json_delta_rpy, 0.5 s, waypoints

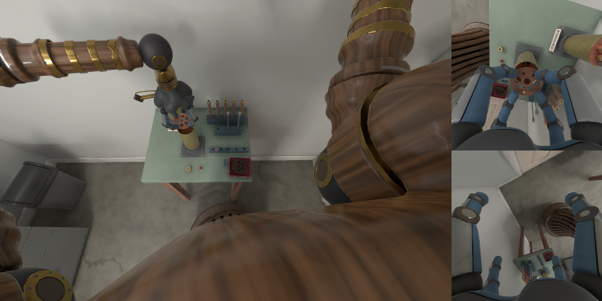R 108 -751 427, 0 0 -100, 0 100 0, 195, tips 0 -110 179, 109 0 179, 0 109 179, -109 0 179. L 543 -14 259, 0 0 -100, 81 59 0, 57, tips 0 36 179, 40 1 179, 0 -40 179, -40 1 179. Base. Camera 94 -26 829, 39 -16 -91, -37 -93 0

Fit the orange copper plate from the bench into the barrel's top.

{"right": {"position": {"x": -0.1, "y": 0.0, "z": 0.0}}, "left": {"position": {"x": 0.3, "y": -0.4, "z": -35.0}, "grip": 0.22, "thumb": {"thumb_x": 0.0, "thumb_y": -10.0, "thumb_z": -4.0}, "index": {"index_x": -15.9, "index_y": -0.3, "index_z": -6.0}, "middle": {"middle_x": 0.0, "middle_y": 17.6, "middle_z": -7.0}, "ring": {"ring_x": 15.9, "ring_y": -1.3, "ring_z": -6.1}}, "base": {"forward": 0.0, "left": -0.1, "turn_left": 0.0}}
